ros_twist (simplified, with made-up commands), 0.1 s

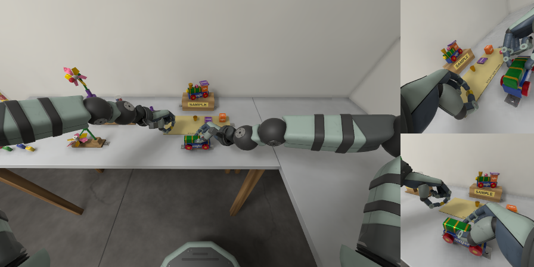R 499 11 59, -1 75 -67, 100 1 1, 9, tips 12 25 104, 13 54 105, 6 38 52, -8 36 47. L 554 113 54, -1 -36 -93, -92 38 -14, 5, tips 15 -26 90, 15 -50 92, 5 -38 54, -8 -35 48. Base. Head 0 47. Camera 134 0 473, 68 0 -73, 0 -100 0

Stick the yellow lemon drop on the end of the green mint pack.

right_twist: {linear: {x: 0.000, y: 0.000, z: 0.000}, angular: {x: 0.00, y: 0.00, z: 0.00}}
right_gripper: {position: 0.000}
right_thumb: {thumb_x: 0.000, thumb_y: 0.000, thumb_z: 0.000}
right_index: {index_x: 0.000, index_y: 0.000, index_z: 0.000}
right_middle: {middle_x: 0.000, middle_y: 0.000, middle_z: 0.000}
right_ring: {ring_x: 0.000, ring_y: 0.000, ring_z: 0.000}
left_twist: {linear: {x: -0.034, y: -0.028, z: 0.008}, angular: {x: -0.62, y: 0.23, z: 0.20}}
left_gripper: {position: 0.000}
left_thumb: {thumb_x: 0.000, thumb_y: 0.000, thumb_z: 0.000}
left_index: {index_x: 0.000, index_y: 0.000, index_z: 0.000}
left_middle: {middle_x: 0.000, middle_y: 0.000, middle_z: 0.000}
left_ring: {ring_x: 0.000, ring_y: 0.000, ring_z: 0.000}
cmd_vel: {linear: {x: 0.000, y: 0.000}, angular: {z: 0.00}}
head: {pan: 0.00, tilt: 0.00}
